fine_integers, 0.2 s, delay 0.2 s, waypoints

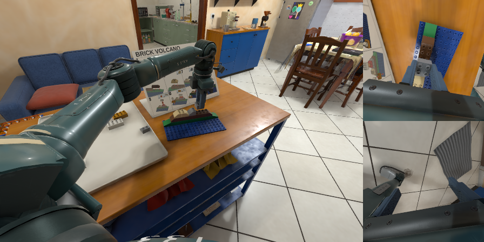R 6 -339 481, -43 0 -90, -69 -64 33, 110. L 614 248 953, 1 0 -100, -70 -71 -1, 31. Base. Head 30 39. Camera 104 43 1292, 67 39 -63, 50 -86 0
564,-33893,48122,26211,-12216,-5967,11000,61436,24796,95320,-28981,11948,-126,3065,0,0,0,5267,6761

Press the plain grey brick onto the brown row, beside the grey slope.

567,-33893,48123,26211,-12217,-5967,11000,61324,24792,93660,-29075,11786,-177,2464,20,-2,3,5122,6747
